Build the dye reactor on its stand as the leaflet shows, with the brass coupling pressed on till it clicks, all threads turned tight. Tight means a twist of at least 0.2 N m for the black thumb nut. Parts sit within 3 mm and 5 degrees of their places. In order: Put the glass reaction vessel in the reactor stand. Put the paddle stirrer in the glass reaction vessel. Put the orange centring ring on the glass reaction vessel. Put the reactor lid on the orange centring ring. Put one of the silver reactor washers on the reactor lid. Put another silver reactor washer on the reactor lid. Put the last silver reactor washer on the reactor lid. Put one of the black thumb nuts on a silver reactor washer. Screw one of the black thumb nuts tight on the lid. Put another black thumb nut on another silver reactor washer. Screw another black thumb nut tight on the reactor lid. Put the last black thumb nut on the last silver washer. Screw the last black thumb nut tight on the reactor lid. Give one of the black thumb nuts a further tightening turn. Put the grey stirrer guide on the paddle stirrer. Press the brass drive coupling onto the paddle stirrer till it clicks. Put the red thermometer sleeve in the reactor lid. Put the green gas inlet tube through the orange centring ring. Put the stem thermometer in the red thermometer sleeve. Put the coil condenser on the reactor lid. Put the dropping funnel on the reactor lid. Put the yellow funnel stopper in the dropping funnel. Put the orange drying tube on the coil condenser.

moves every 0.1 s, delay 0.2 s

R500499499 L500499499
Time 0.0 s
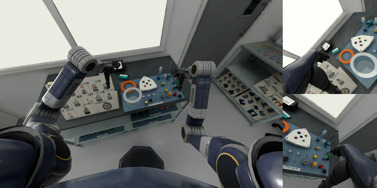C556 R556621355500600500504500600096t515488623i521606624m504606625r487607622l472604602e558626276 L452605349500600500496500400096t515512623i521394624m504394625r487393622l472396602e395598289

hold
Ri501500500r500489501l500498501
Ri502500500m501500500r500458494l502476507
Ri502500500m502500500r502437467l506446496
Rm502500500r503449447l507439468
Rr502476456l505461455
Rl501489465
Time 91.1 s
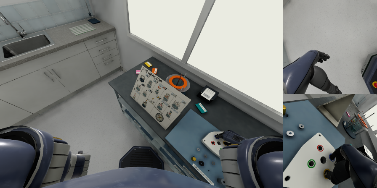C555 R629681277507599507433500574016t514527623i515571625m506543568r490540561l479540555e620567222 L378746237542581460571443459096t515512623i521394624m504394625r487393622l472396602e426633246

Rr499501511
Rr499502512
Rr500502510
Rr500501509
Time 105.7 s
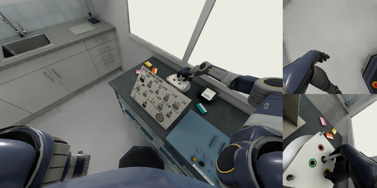C556 R580649389513598513438498578019t514525623i515577625m506543570r490538588l479539557e602567293 L379746236542581460571443459096t515512623i521394624m504394625r487393622l472396602e426633245

R501482496t502512498i501486498m500500499l500501499
R501483498t502519495i502480495m500500497
R500490500t499493501i499502501m500500501l500500501
Ri499510502m500500502l500500501
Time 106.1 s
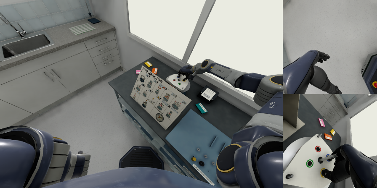C555 R580643389513598514438497578004t516534622i516563623m506543572r490540566l479540558e604563293 L379746236542581460571443459096t515512623i521394624m504394625r487393622l472396602e426633245

Rt499485503
Rm500501501l500500501
R500499498
hold
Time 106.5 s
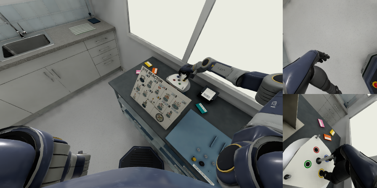C556 R580642389513598513438498578022t515521624i515573625m506543574r490540566l479540559e604562293 L379746236542581460571443459096t515512623i521394624m504394625r487393622l472396602e426633245

Rt500498500i500502500m500500501
Rt500492502i501510502m499501512
Rt500480501i503520501m498511532
Rt500473499i507527499m499541546
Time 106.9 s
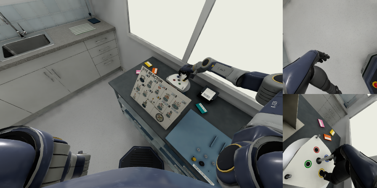C556 R580642389513598513438498578026t515519625i516577626m506543577r490540566l478539560e604562293 L379746236542581460571443459096t515512623i521394624m504394625r487393622l472396602e426633245

Rt500475497i506522497m500554538
Ri505513497m502545518
Rm502528503
Ri501501500
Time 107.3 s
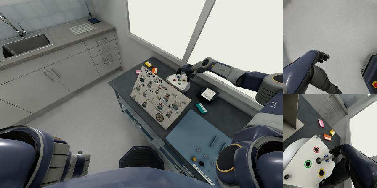C556 R580642389513598513438498578096t515488623i523605624m506597626r490540566l478539560e604562293 L379746236542581460571443459096t515512623i521394624m504394625r487393622l472396602e426633245

hold
hold
Re502509496
Re503516495
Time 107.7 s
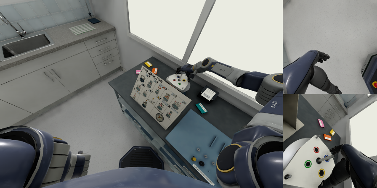C556 R580642389513598513438498578096t515488623i523606624m507606626r490540566l478539560e604562293 L379746236542581460571443459096t515512623i521394624m504394625r487393622l472396602e426633245

Re502516496
R500497499t500505501i500495501m500495499e502515495
R500488499500499500500t500512501i500488501m500488499e502508497
R500477499t500514501i500487501m500489500e503495497
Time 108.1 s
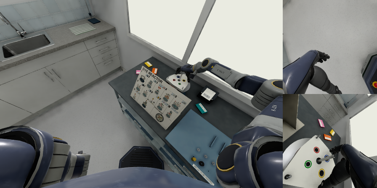C556 R580642389513598513438497578096t515489623i523604625m506605626r490540566l478539560e605569290 L378746236542581460571443459096t515512623i521394624m504394625r487393622l472396602e426633245

R500463499500498500500t500513500i500489500m500487500
R500454498499496501500t500512500i500489500m500487500
R500447499499496501500t500513500i500489500m500488500
R500445499499496501500t500514500i500489500m500488500
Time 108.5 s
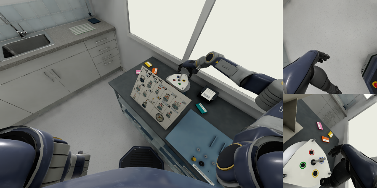C556 R580628389512598513435498576068t515506624i523588626m506588625r490540566l478539560e607563289 L379746236542581460571443459096t515512623i521394624m504394625r487393622l472396602e426633245

R500445498499496501500t500512500i500489500m500488500
R501446496499496501500t500510500i500489500m500489500
R501448487498495501500t500505499i500496499m500497499l500500499
R502455477498494501500t502522494i499488497m499489496r500500498l500500498
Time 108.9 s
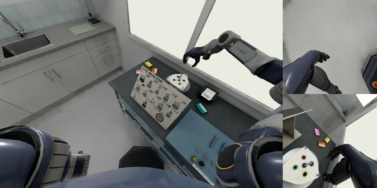C556 R580604388510599513431498572038t515521624i523574626m506573625r490540566l478539560e607552288 L379746236542581460571443459096t515512623i521394624m504394625r487393622l472396602e426633245

R503473463498493502500t500501500i500498500m500499500r499500500l501500500e516493475
R505492451498493502500t501516496i499489498m500490498r500500499l501500499e523503465
R506510448498494501500t499494502i501503501m500503502r500500501l500500501
R505521450498495501500t499492502i501504501r500500501
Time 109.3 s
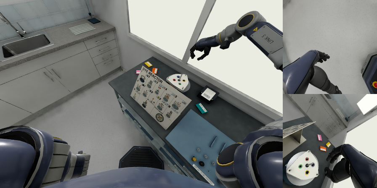C556 R581592373507599511424498565020t516531623i523566625m506567624r490540565l479539559e614547277 L379746236542581460571443459096t515512623i521394624m504394625r487393622l472396602e426633245

R504528452498496501500m500505502
R503529453498496501500
R503529453498496501500
R504528453499496501500
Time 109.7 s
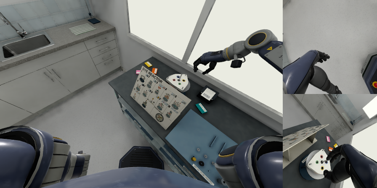C555 R583602352506599509420499560031t515524624i524570626m506569625r490540566l478539560e621552260 L378746237542581460571443459096t515512623i521394624m504394625r487393622l472396602e426633245

R504528453499496501500
R504528453498496501500
R504528453498496501500
R503527454498496501500
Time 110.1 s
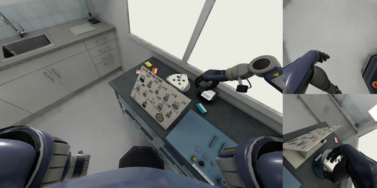C555 R585617329504600508416499554031t514524624i524570626m506570625r490540566l478539560e624559242 L378746237542581460571443459096t515512623i521394624m504394625r487393622l472396602e426633245

R503527454498495500500
R504528453499495500500e491518459
R504528453499496501500
R503528453498496501500e488504462
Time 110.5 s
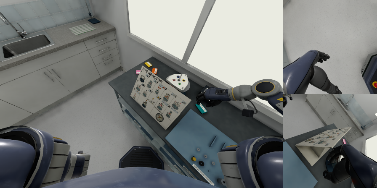C555 R586628312503600507413499549031t514524624i524570626m506570625r490540566l478539560e621566224 L379746237542581460571443459096t515512623i521394624m504394625r487393622l472396602e426633245

R502528453498496500500e494463478 Le499500500
R503528454498496500500e498437494
R506527454498496500500e497444503
R506528455499496500500e496464505
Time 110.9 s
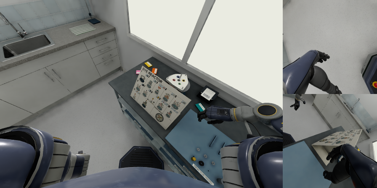C555 R587640292501600505410499544031t514524624i524570626m506570625r490540566l478539560e618554214 L378746237542581460571443459096t515512623i521394624m504394625r487393622l472396602e426633246

R505532457499496500500e498484503
R504537461499496501500e502502503
R502542467499495501500e505518503
R502545474498495500500e505530501
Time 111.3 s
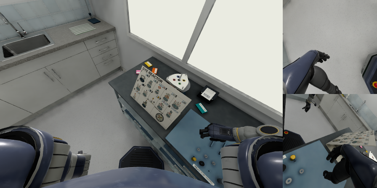C555 R589654273500600503408499539031t514524624i524570626m506570625r490540566l478539560e617546215 L379746237542581460571443459096t515512623i521394624m504394625r487393622l472396602e427633246

R501545484498496500500e504538501
R500541491499496500500e502537503
R500530496499497500500e500530501
R500519498e499520500
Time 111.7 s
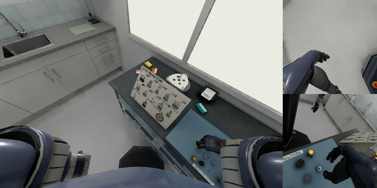C555 R590675264499600501405499532031t515524624i524570626m506570625r490540566l478539560e618561215 L378746237542581460571443459096t515512623i521394624m504394625r487393622l472396602e426633246

R500508500e500507501
R499502500e500501500
hold
hold
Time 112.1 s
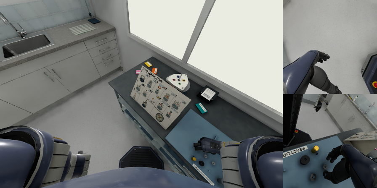C555 R590679264500600501405499531031t515524624i524570626m506570625r490540566l478539560e618566215 L379746237542581460571443459096t515512623i521394624m504394625r487393622l472396602e426633246

R500499500
hold
R501500500
R501500501
R500500501
hold
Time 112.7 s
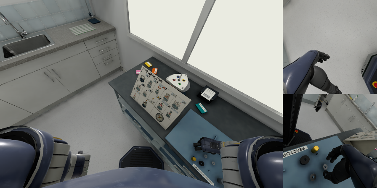C555 R590679265500600500405499532031t515524624i524570626m506570625r490540566l478539560e618566215 L378746237542581460571443459096t515512623i521394624m504394625r487393622l472396602e426633246

hold
R499505499500499500500
R499510499
R499511499e499511501
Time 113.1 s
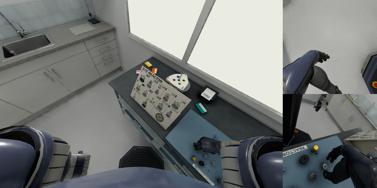C555 R590681265499600500405499531031t515524624i524570626m506570625r490540566l478539560e618567216 L379746237542581460571443459096t515512623i521394624m504394625r487393622l472396602e426633246

R499509499500500499500e498509498
R500505500
R500501500
hold
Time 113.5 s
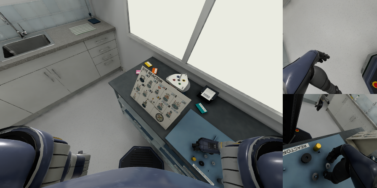C555 R590684265500600500405500531031t515524624i524570626m506570625r490540566l478539560e618571216 L379746237542581460571443459096t515512623i521394624m504394625r487393622l472396602e426633246

hold
Rt500506500i500495500m500496500
Rt500513500i500487500m500488500
Rt501503500i500497500m500499500
Rt501509498i499496499m500496499r500500499l501500499
